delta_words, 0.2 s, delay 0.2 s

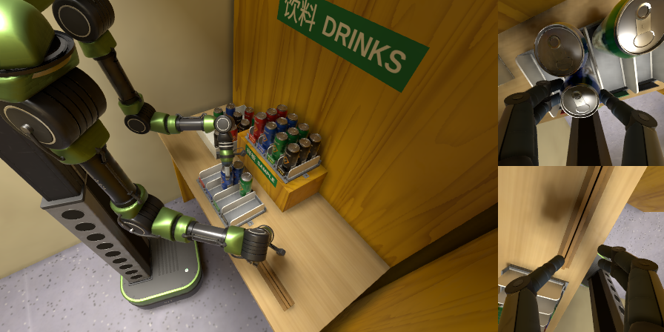R 92 880 323, 0 100 -1, -48 -1 -88, 49, tips 0 -33 145, 12 32 146, -12 33 146. L -45 870 683, 0 100 0, 13 0 -99, 49, tips 0 33 145, 12 -33 146, -12 -33 146. Base. Camera 1010, 5 77 64, 100 -6 0

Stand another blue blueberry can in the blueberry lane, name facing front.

R right 0 open 1t500500500i500500500m500500500 L down 3 near 1 tipaway 0 open 1t500501500i500499500m500499500 B500500500
